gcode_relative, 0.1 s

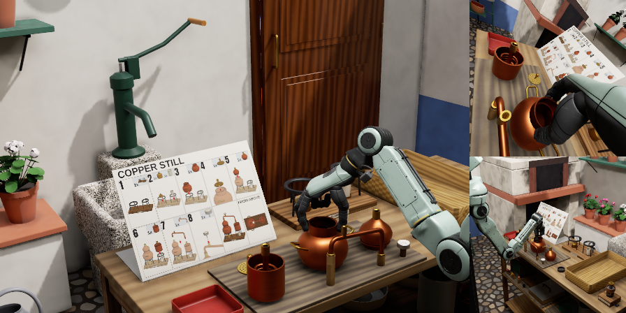R 332 491 962, 0 0 -100, -7 100 0, 68, tips 20 13 149, 31 99 150, 8 100 150, -13 49 75. Base. Camera -1153 192 1706, 88 32 -34, 33 -94 -3

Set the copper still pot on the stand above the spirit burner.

G91 G1 X0.0 Y0.0 Z8.3 A0.0 B0.0 C0.0 S53.5
M100 (ring) 0.0 0.5 -1.0
